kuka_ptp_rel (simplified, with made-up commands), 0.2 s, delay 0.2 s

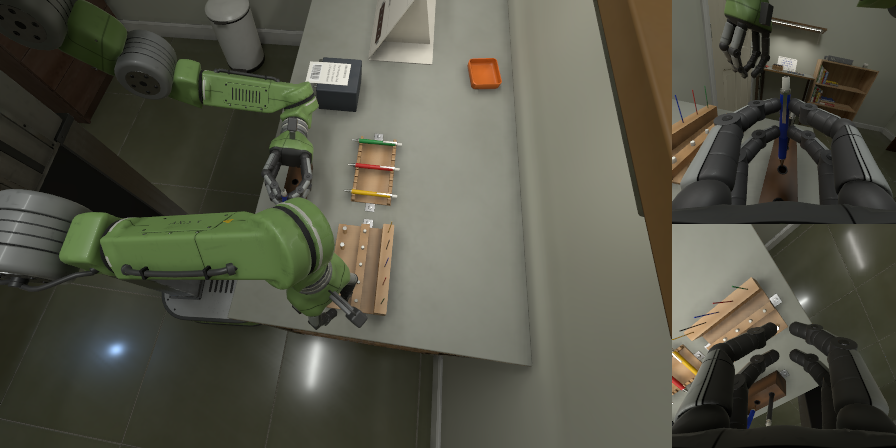R joints 0 -23 94 32 136 118 -92, 519 -218 163, 11 -8 -99, -62 -79 0, 12, tips 18 -15 146, 18 14 147, -18 14 147, -18 -14 147. L joints 6 -20 48 46 128 -118 32, 416 -20 148, 0 -100 0, -99 0 16, 6, tips 19 11 146, 18 -10 146, -18 -11 146, -18 11 146. Torso joints 772. Base. Camera 561 -295 716, -7 37 -93, 100 6 -5

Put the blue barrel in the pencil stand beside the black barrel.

R: PTP_REL {A1 -0.01, A2 0.17, A3 -0.10, A4 -0.10, A5 0.00, A6 -0.01, A7 0.01}
R: GRIP(12.6)
L: PTP_REL {A1 -0.03, A2 1.07, A3 -0.85, A4 -1.12, A5 -0.15, A6 -0.50, A7 0.11}
L: GRIP(0.0)
